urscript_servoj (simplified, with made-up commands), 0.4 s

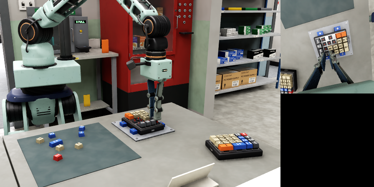R joints -47 51 -25 77 23 57 99, 540 312 53, 1 0 -100, -99 -14 -1, 15. Torso joints 370. Camera 1341 -91 385, -88 38 -28, 40 92 0
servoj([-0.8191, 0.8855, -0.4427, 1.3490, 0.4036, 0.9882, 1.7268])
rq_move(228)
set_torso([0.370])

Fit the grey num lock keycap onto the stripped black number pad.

servoj([-0.8195, 0.8839, -0.4430, 1.3499, 0.4033, 0.9881, 1.7268])
rq_move(200)
